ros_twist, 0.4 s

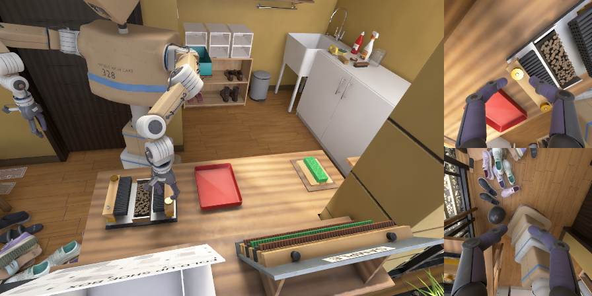R 342 -299 985, 0 0 -100, -88 -47 0, 36, tips 0 -26 146, 0 26 147. L 507 344 962, 0 1 -100, -24 -97 0, 37, tips 0 27 146, 0 -26 146. Base. Camera 983 593 1689, -73 -9 -68, -19 98 8

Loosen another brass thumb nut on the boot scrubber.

right_twist: {linear: {x: -0.001, y: 0.004, z: 0.001}, angular: {x: 0.00, y: 0.00, z: 0.00}}
right_gripper: {position: 0.036}
right_thumb: {thumb_x: 0.000, thumb_y: 0.000, thumb_z: 0.000}
right_index: {index_x: 0.000, index_y: 0.000, index_z: 0.000}
left_twist: {linear: {x: -0.001, y: 0.004, z: -0.001}, angular: {x: -0.01, y: 0.00, z: 0.00}}
left_gripper: {position: 0.037}
left_thumb: {thumb_x: 0.000, thumb_y: 0.000, thumb_z: 0.000}
left_index: {index_x: 0.000, index_y: 0.000, index_z: 0.000}
cmd_vel: {linear: {x: 0.000, y: 0.001}, angular: {z: 0.002}}
